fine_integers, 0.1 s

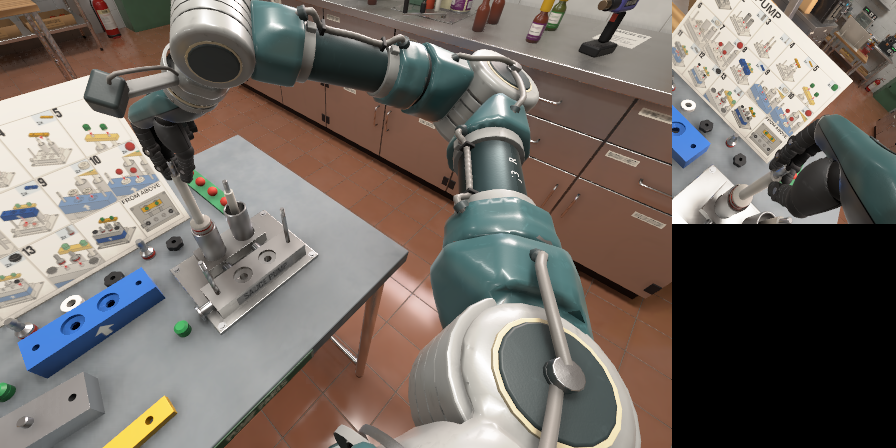R 507 -158 1068, 6 7 -100, 97 25 8, 5, tips 15 33 125, 24 56 127, 6 49 123, -10 43 56, -22 41 51. Base. Head -47 49. Camera 107 -61 1346, 45 -48 -75, -73 -69 0
50733,-15791,106850,19179,24779,1448,474,1483,3315,12466,2381,5640,12667,576,4937,12313,-1019,4300,5609,-2164,4144,5109,0,0,0,-8145,8466

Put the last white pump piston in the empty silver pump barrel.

50703,-15759,106533,19171,24783,1457,0,1776,4309,12216,2142,4528,12266,576,4921,12305,-1033,4330,5585,-2090,4059,5186,3,1,0,-8145,8466
